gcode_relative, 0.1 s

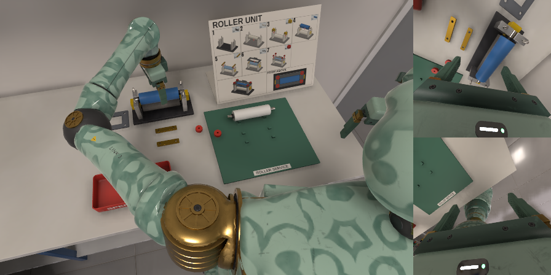R 350 -177 1067, 0 0 -100, -9 -100 0, 110. L 526 425 1002, -1 -1 -100, 83 55 -2, 93. Base. Camera -5 225 1584, 52 3 -85, 7 -100 0

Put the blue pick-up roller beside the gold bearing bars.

T2 G91 G1 X6.9 Y2.4 Z2.7 A0.0 B-0.1 C-5.2 S92.6
